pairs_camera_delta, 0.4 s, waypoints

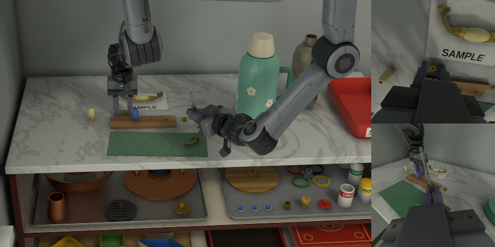R 24 -29 1843, -60 -24 76, 75 -48 44, 7. L -204 -39 2024, -3 85 52, 100 -1 7, 32. Base. Camera 1043, 3 -85 -52

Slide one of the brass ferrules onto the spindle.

R: position x=+0 y=+0 z=+0 grip=-7 | L: position x=+0 y=+0 z=+0 rotation rx=+0.1 ry=-0.1 rz=+0.0 grip=-20 | base forward=+0 left=+0 turn_left=+0.0
